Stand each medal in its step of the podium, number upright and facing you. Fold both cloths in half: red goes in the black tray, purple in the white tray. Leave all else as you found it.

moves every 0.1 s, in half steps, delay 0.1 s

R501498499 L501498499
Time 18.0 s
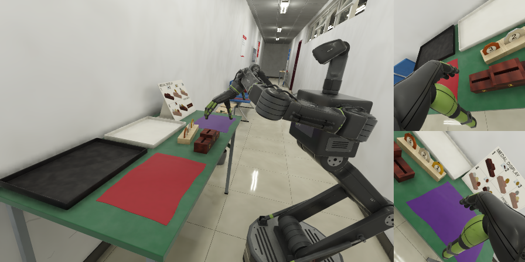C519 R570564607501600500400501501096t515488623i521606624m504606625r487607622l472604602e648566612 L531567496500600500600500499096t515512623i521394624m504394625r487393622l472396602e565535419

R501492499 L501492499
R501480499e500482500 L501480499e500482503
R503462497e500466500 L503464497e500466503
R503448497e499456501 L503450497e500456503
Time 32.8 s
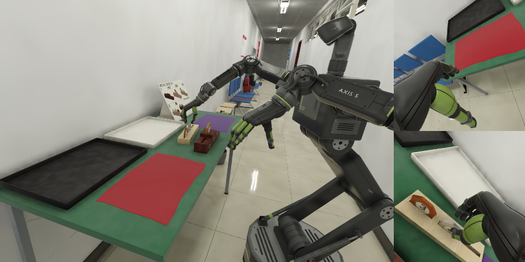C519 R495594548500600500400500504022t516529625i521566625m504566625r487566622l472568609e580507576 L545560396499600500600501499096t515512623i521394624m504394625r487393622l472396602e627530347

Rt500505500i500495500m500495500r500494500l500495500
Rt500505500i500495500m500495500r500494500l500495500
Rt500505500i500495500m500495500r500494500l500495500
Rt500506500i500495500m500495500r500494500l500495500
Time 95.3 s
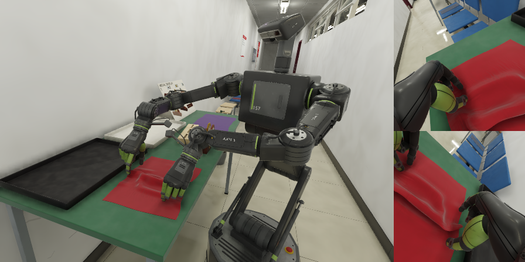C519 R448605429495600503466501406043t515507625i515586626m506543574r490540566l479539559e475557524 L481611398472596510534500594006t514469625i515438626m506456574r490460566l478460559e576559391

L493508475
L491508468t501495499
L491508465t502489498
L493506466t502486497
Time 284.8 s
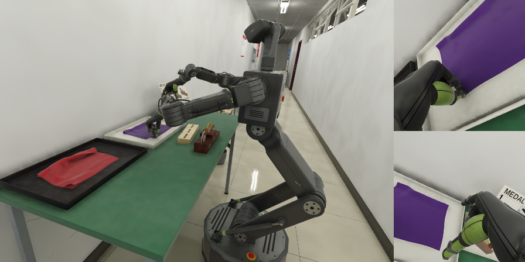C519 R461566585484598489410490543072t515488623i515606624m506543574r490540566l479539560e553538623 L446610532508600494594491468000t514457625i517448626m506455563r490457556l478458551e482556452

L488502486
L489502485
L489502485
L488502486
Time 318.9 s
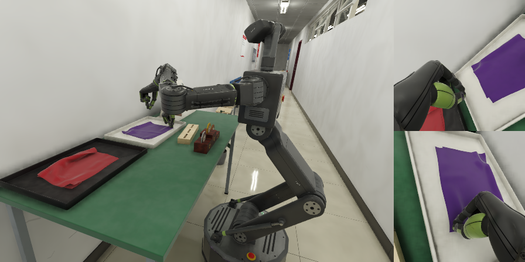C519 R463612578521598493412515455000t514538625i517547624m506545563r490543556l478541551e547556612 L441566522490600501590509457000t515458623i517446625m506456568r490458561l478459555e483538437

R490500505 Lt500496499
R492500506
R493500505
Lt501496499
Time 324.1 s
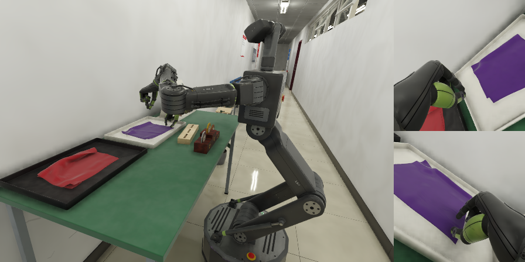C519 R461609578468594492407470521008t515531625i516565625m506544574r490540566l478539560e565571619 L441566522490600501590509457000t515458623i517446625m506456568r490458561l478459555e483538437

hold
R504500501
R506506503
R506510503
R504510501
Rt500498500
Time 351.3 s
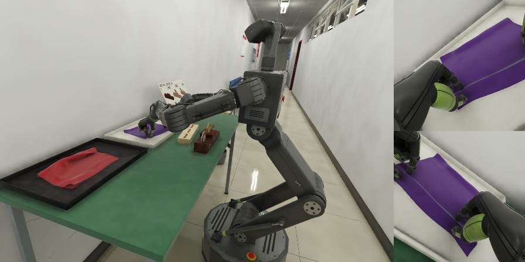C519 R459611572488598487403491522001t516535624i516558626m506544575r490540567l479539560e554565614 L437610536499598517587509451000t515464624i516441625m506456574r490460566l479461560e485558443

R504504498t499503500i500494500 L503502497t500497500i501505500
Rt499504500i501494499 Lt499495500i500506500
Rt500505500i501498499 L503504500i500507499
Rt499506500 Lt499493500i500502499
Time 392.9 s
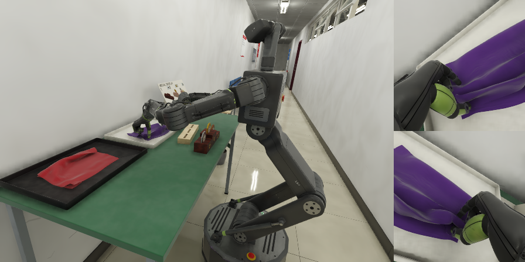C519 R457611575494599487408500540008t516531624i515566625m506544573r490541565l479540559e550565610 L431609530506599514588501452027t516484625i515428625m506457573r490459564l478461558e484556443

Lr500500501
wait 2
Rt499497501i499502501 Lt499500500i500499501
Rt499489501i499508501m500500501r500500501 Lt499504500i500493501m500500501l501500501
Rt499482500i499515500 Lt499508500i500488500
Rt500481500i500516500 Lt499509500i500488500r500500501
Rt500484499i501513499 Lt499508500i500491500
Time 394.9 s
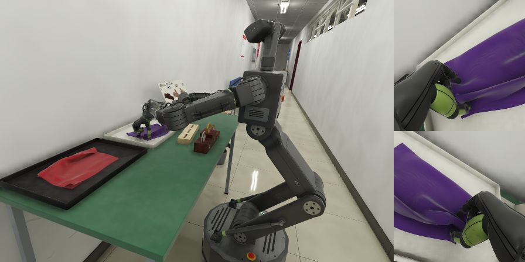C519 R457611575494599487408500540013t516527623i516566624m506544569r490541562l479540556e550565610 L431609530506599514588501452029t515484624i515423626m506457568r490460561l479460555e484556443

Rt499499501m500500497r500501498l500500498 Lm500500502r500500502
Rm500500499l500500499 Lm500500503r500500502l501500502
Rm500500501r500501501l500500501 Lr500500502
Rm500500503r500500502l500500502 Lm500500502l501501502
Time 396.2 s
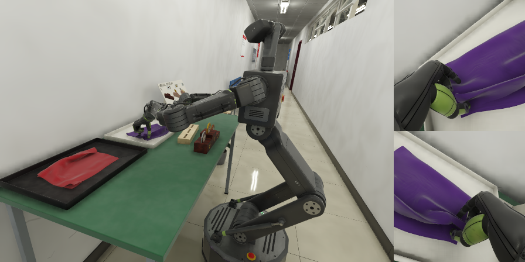C519 R457611575489599489409494540013t516527624i515567625m506543572r491540564l479539558e551566610 L431609530501599517588507452027t516482624i515423626m506457573r490460565l479461558e485557441

R513502495m500500501l500500501 L508502497
R513502495r500500501 L510502498
R514502494 L511502497i500501499
R515502495 L511502497i500501500
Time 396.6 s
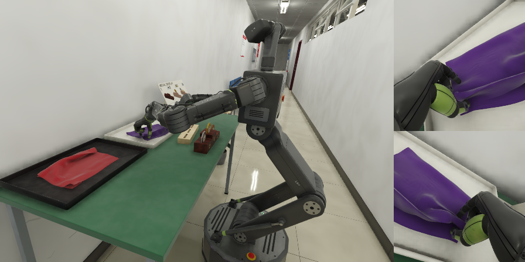C519 R459611574487599490409493540011t515529624i515567625m506543573r490540565l479539559e553567611 L433609529500598518588509452024t516479624i515423626m506457573r490460565l479461558e486557439

R515502495 L513502495
R514502494 L511502497
R513502495 L510502498t499516501i500490500m500500501r500500501l500500501
R501498501 L501498501t499520501
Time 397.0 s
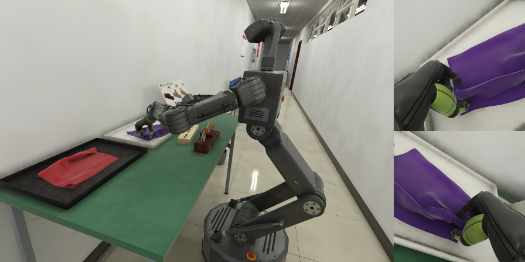C519 R462611572487599489409493540010t515529624i515567625m506543573r490540565l479539559e554568612 L434609529500598518587509452023t516478624i515423626m506457573r490460565l479461558e487557438

Lt499521500r500500501l500500501
Lt499515499i500497500
hold
Lt500505499
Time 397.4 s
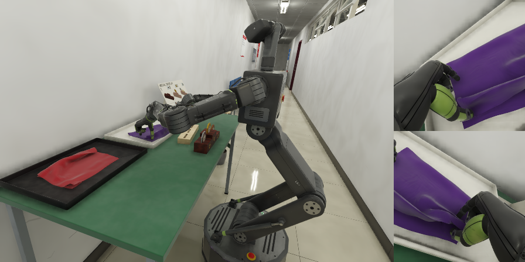C519 R461611573488599489409493540012t515527624i515566625m506543573r490540565l479539559e554568612 L434609529500598518588509452049t515499624i515414626m506457574r490460566l479461559e487557438

Lt500501499
Lt500499499
L503500500t500498500
Lt500496501
R503500500 L503500500t499495501
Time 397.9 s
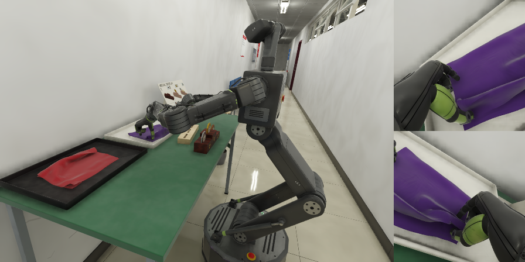C519 R461611573488599489409493540012t515527624i515566625m506543573r490540565l479539559e554568612 L434609529500598518588509452050t515500623i515413626m506457574r490460566l479461559e487557438

R504500498501500501500 L506502500t499494501
R506500497 L507502498500500503500t499493500
R506500497501500501500 Lt500493500
R504502498 Lt500494500
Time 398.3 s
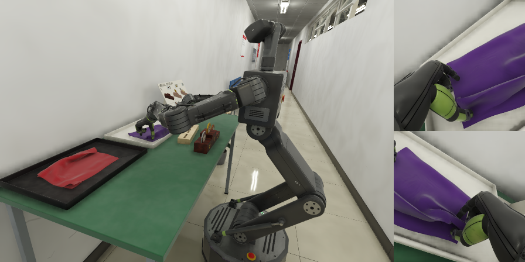C519 R462611572487599490409492540012t515528624i515566625m506543573r490540565l479539559e554568612 L435609528499598518587509452046t515496624i515413626m506457574r490460566l479461559e487557437

Lt500495500
Lt500495500
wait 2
R503494500 L501494501
R503484500 L501486501t499497501
R501474501 L501474501
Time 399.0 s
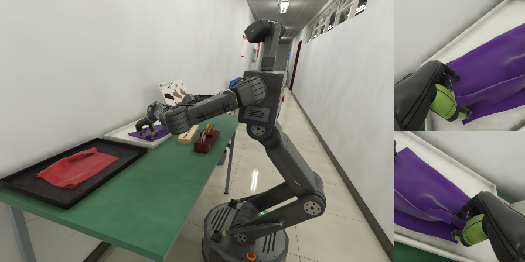C519 R462611572487599490409492540012t515528624i515566625m506543573r490540565l479539559e554568612 L435609528499598517587509452041t515492624i515413626m506457574r490460566l479461559e487557437

R501466501 L501464501t500502501
R503464500t500489500i500511500m500501501r500500501l500500501 L501462501t500503500
R503464500t500483500i500518500 L504464501
R501470501 L504470501
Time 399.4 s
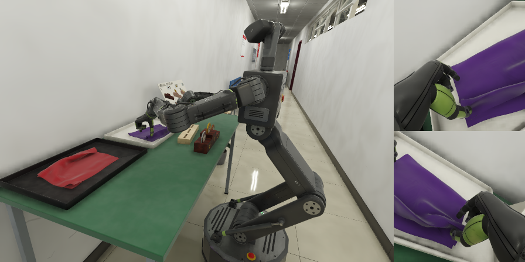C519 R462605572487599490409492540017t515524624i515569626m506543573r490540566l479539559e553566613 L435603528499598518587510452041t515492625i515413626m506457574r490460566l479461559e486555436

R501476501 L501474501
R503486500
hold
L503498500
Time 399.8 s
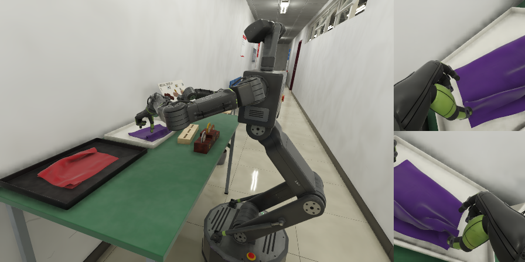C519 R462600572487599490409492540039t515510624i515584625m506544574r490540566l479539560e553564613 L435598528499598518587510452043t514493625i515413626m506457574r490460566l479461559e486553436

hold
Rt501507500i500494500 Lt501495500i500504500
Rt501513500i500488500 Lt501489500i500510500
Rt500511500i500488500 Lt500489500i500510500
Rt500507499i500493499r500500499l500500499 Lt500490500i500511500
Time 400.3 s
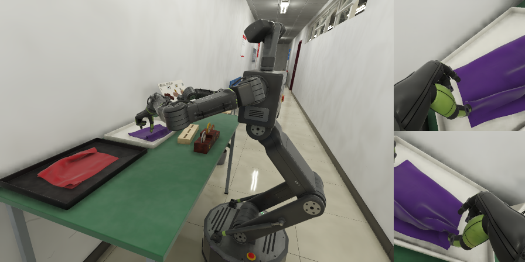C519 R462600572487599490409492540026t515518624i515576626m506544574r490540566l479539560e553564613 L435598528499598518587510452032t515486625i515420626m506457574r490460566l479461559e486553436

Rt500501500i500497500r499500500 Lt500498499i500504499
Rt500502500i500495500 Lt501488498i501514497m500500498r500500498l500499498
Rt501512498i502485497m500500498r500500498l501501498 Lt500499499i500504499m500500501r500500501l501500500
Rt500503500i500496500m500499500r501500500l501500500 Lt500489498i501512498m500500499r500500499l500500499
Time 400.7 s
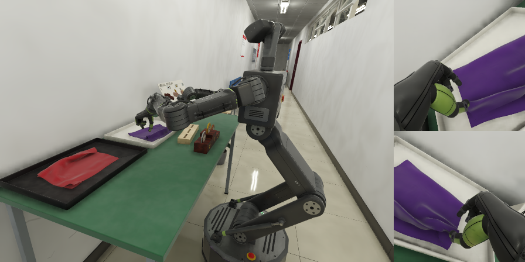C519 R462600572487599490409492540018t515523624i515569625m506544574r490540566l478539559e553564613 L435598528499598518587510452015t516475623i516433624m506457573r490460565l478461558e486553436

Rt499497501i499506501m500500501r500500501 Lt499503501i499495501m500500501r500500501l500500501
R503496494497500497500 L511500502499504499500
R503494484496498496500l500500501 L520502505498506496500
R505496480495498493500t500499500 L524504506497508494500
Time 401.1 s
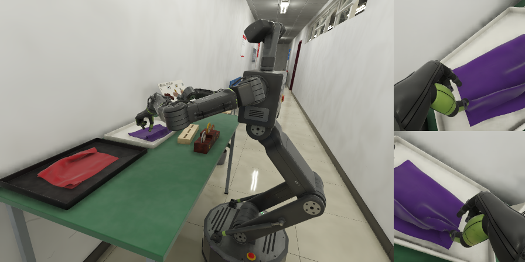C519 R462600571488599489409494540019t515523625i515570626m506544574r490540566l479539559e552564613 L436598529500599517587509451018t515476624i515430625m506457574r490460566l478461559e486553436

R505498480495498490500 L524506506497508494500
R504504487 L523508505497508494500
R503510494497500497500 L519512503497506494500
R503516497499500499500 L513516504
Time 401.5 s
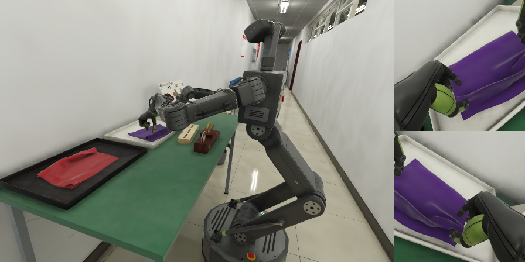C519 R463601567493599486408499539020t515523624i515571626m506544574r490540566l479539560e550563611 L441601529505599515584504446019t514477624i515429625m506457574r490460566l478461559e486554436

R503516500 L507518501
R503518500e501502501 L503520500
R501516501 L501518501
R501514501 L503518503
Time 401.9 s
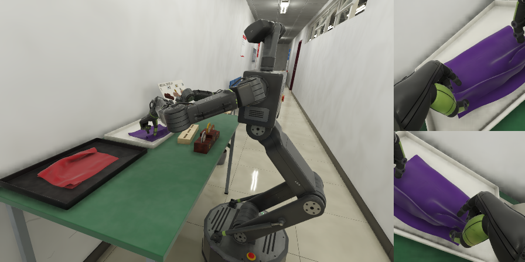C519 R463605567494599486408500539020t515523624i515571626m506544574r490540566l479539560e551565610 L442605529506599514584503445019t514477624i515429625m506457574r490460566l478461559e486555436

R503514500 L503516500
R503508500 L503510500
hold
hold
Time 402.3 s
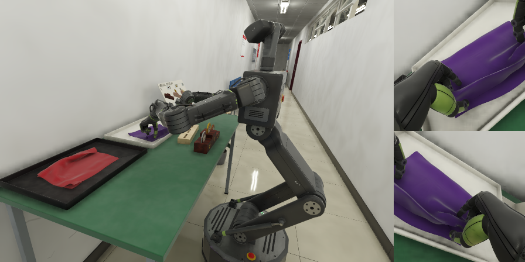C519 R463607567494599486408500539020t515523624i515571626m506544574r490540566l479539560e551566610 L442608530506599514584503445019t514477624i515429625m506457574r490460566l478461559e487557437

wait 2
R501500501t500506500i500494500 Lt500494500i500504500
R501504501 L501498501
Rt500505500i500494500
Rt500505500i500494500 Lt500496500i500504500
Ri500494500 L503498500t500496500
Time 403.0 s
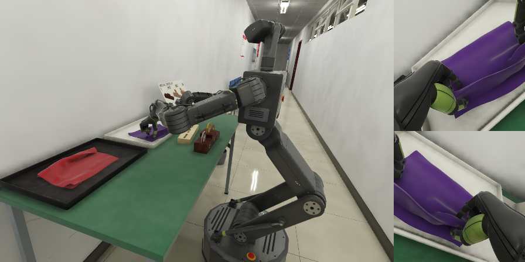C519 R463608567494599486408500539011t515528624i515566626m506544574r490540566l479539560e551566610 L442608530506599514584503445012t515472624i515432625m506457574r490460566l478461559e487557437

Rt500504500i501493500 Lt500496500i500504500
Rt500505500i501493500 Lt500496500i500504500
Rt500505500i501493500 Lt500496500i500504500
Rt500505500i501493499 Lt500496500i500504500
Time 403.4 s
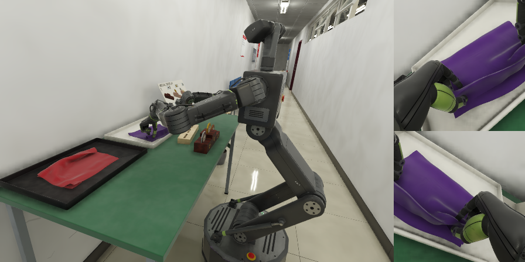C519 R463608567494599486408500539002t515533625i516558626m506544574r490540566l479539560e551566610 L442608530506599514584503445006t515467624i515436625m506457574r490460566l478461559e487557437

Rt500505500i501493499 Lt500496500i500504500
Rt500505500i501494499 Lt500496500i500504500
Rt500506500 Lt500496500i500504500
Rt500508499i501494498 Lt500496500i500505500
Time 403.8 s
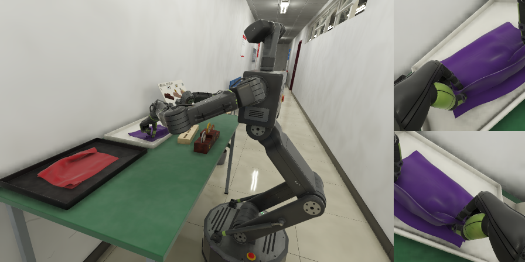C519 R463608567494599486408500539000t515537625i517553626m506544574r490540566l479539560e551566610 L442608530506599514584503445000t515463624i516441625m506457574r490460566l478461559e487557437

Rt500507498 Lt500496500i501505500
Rt501512496i502490497m500500498r500500498l500500498 Lt500495500i501505500
Rt501517494i502486495m500500497r500500497 Lt500493499i501507499
Ri502486494m500500497l501500497 Lt500493499i501508498
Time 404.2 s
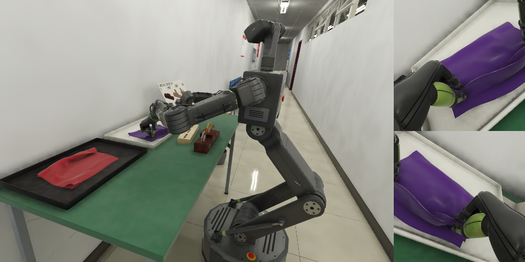C519 R463608567494599486408500539000t515537626i517552626m506544574r490540566l479539559e551566610 L442608530506599514584503445000t515460625i516444626m506457574r490460566l478461559e487557437

Rm500500497r500500497 Lt501495498i501506498
Rm500500497r500500497l501501497 Lt501489497i502511497m500500499r500500499l501500499
Rm500500497r500500497 Lt501485495i502515495m500500497r500500497l501500497
Ri502484494m500500497r500500497l500500498 Lt501484494i502516494
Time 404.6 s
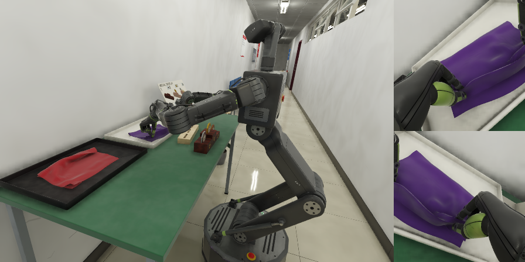C519 R463608567494599486408500539000t515539625i517553626m506544570r490540562l479539556e551566610 L442608530506599514584503445000t515460626i516445627m506457574r490460566l479461559e487557437

Rm500500497r500501497l500500498 Lm500500497r500500497l501500497
Rm500500497l500501498 Lm500500497r500500497
Rm500500497r500501497l500501498 Lm500500497r500500497l500500498
Rr500501498 Lm500500497r500500497l500500498
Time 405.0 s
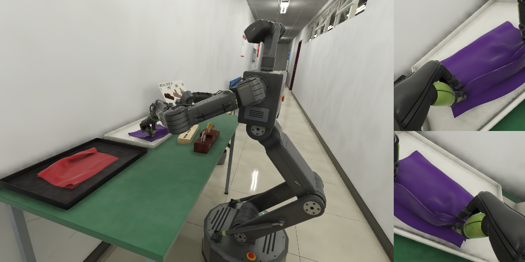C519 R463608567494599486408500539000t515538625i516553626m506544566r490541559l479540553e551566610 L442608530506599514584503445000t515460625i516445626m506457570r490460562l479461556e487557437

R501492501m500501498l500501499 L499492501m500500497r500500497l500500498
R497486503r500501499l500501499 L497486503m500500497r500499497l500499498e495488506
R495480506r500501499 L495480506m500500497l500499498
R495478506 L495478506m500499498
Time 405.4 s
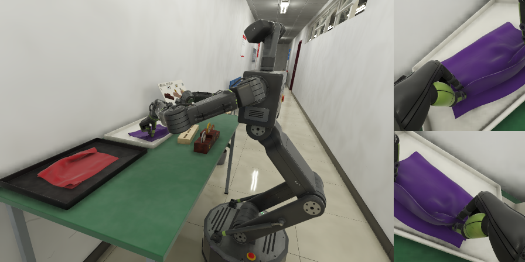C519 R462607567494599486408500539000t515538625i516553626m506545563r490542557l478541551e551565610 L441607530506599514584503445000t515460625i516445626m506457566r490460558l479460553e486556437

R493476505r499501499 L493476505m500499498r500499499l500499499
R493474505 L492472506m500499499
R492474506 L492474506m500499499r499499499l500499499
R492476506 L493476505r499499499
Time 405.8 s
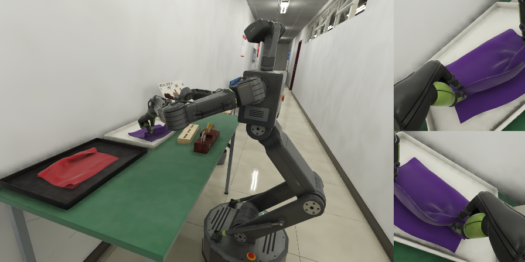C519 R460602568494599486408500539000t515538625i516553626m506545563r490543556l478542551e549563610 L439603531506599515584503445000t515460625i516445626m506456563r490459557l478459551e485554438

R497484503 L496484504r500498499
L500492503
Lr500499500
hold
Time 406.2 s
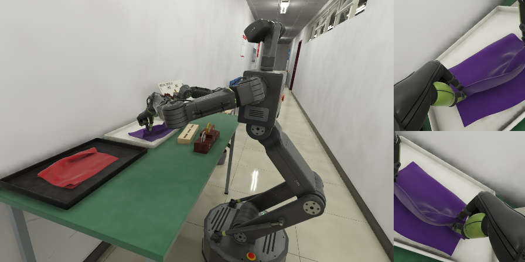C519 R459599569494599486408500539000t515538625i516553626m506545563r489543556l478542551e548561610 L438600532506599514584503445000t515460625i516445626m506455563r490457556l478458551e485553439

R501498501 L503498500
R500496503 L501496501
R496488504502500504500 L497488503502500504500
R489478506503500508500 L489476506503500508500
R481464512506500514500 L481460512506500511500
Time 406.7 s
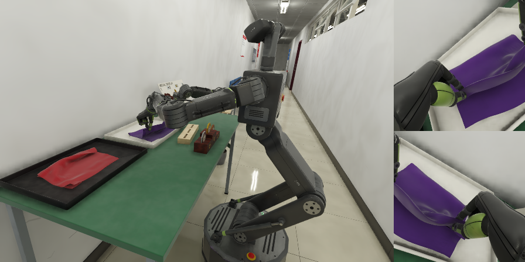C519 R458598570492599487408498539000t515538625i516553626m506545563r489543556l478542551e548561610 L437598532504599515584505445000t515460625i516445626m506455563r490457556l478458551e484553439

R474452517508498518500 L472448515511500515500
R468444520508498521500 L470440518511500518500
R467442521508498521500 L468438517511498518500
R471440517510498522500 L473434518512498519500
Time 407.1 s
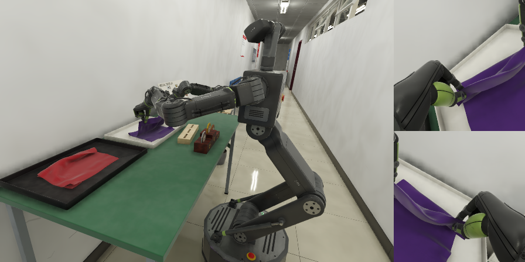C519 R451588573479597492409484537000t515538625i516553626m506545563r489543556l478542551e547558610 L430587535493597522582518446000t515460625i516445626m506455563r490457556l478458551e484551440

R478436515510500522500e498478509 L479432514512498519500e494484503
R489430512508498521500e499476513 L492426509511498518500e496480499
R499430507505496518500e504478514 L502426504508496515500e497482494
R510430501504494514500 L516426501506494511500
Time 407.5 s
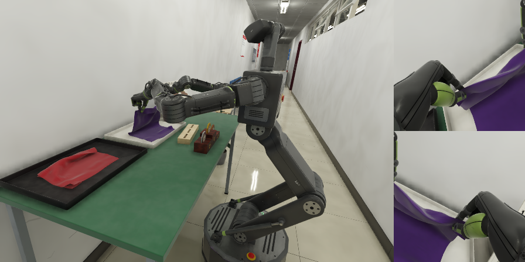C519 R446574577465593498412467534000t515538625i516553626m506545563r489543556l478542551e547554612 L426572538480593530580533450000t515460625i516445626m506455563r490457556l478458551e483548440

R520430499503494508500 L528428496505494507500
R528430496502494507500 L535432491503494506500
R532434491502494507500 L538434488503494506500
R534434493502494504500 L540434488503494506500
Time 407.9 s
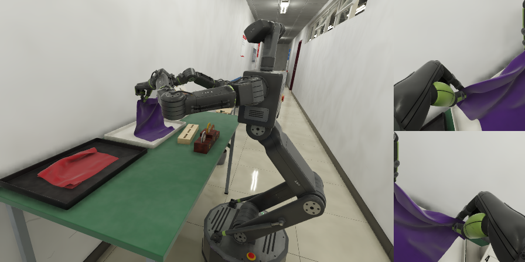C519 R450559576458591498413460530000t515538625i516553626m506545563r489543556l478542551e548549616 L431558537473591532580539455000t515460625i516445626m506455563r490457556l478458551e483544438

R534436493502494504500e506470514 L542434489502494504500
R534436493502494504500e508468515 L542436489502494504500
R534436493502496504500e506472511 L542434489502496504500
R533434490500494506500e506470511 L540434488502496504500
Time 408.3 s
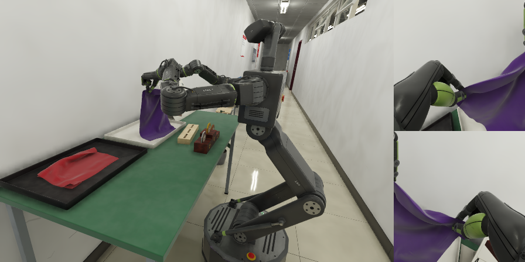C519 R456546574455589497413457526000t515538625i516553626m506545563r489543556l478542551e550543619 L440544534469589532580543459000t515460625i516445626m506455563r490457556l478458551e483539436

R533434490502494507500 L540432488503494506500
R534438493502494504500 L542440489502494504500e497468503
R531440493502494504500 L538440491502496504500
R524454495 L528454493502496504500
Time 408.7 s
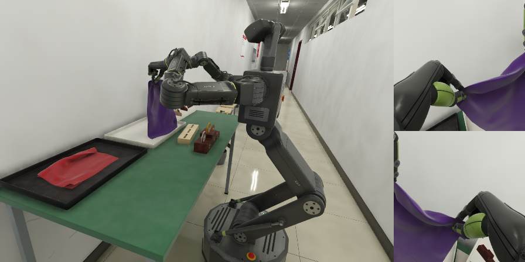C519 R463532572452587496414453521000t515538625i516553626m506545563r489543556l478542551e552537621 L448530532464588533580547463000t515460625i516445626m506455563r490457556l478458551e482533436

R517470496500498503500 L520470496
R508482497 L510482498
L506492500
R503498500
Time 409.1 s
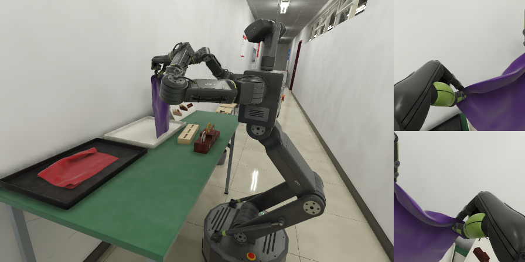C519 R465527571450587496415452520000t515538625i516553626m506545563r489543556l478542551e552533622 L451525531463587533580548464000t515460625i516445626m506455563r490457556l478458551e482529437

hold
L503498500
hold
hold
